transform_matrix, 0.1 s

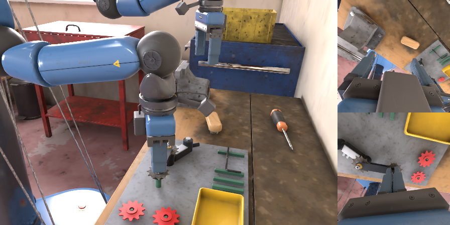R 460 -299 866, 0 0 -100, 17 -99 0, 7. L 575 47 1002, 0 0 -100, 29 -96 0, 94. Base. Camera 491 -740 1202, -3 90 -45, 100 4 2
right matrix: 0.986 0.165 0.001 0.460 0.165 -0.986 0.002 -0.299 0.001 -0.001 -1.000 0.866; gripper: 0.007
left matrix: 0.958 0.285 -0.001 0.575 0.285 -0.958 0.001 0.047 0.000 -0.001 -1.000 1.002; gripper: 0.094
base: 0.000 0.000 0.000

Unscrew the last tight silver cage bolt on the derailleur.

right matrix: 0.788 0.616 0.000 0.460 0.616 -0.788 0.002 -0.298 0.001 -0.002 -1.000 0.867; gripper: 0.000
left matrix: 0.958 0.285 0.000 0.575 0.285 -0.958 0.001 0.047 0.000 -0.001 -1.000 1.002
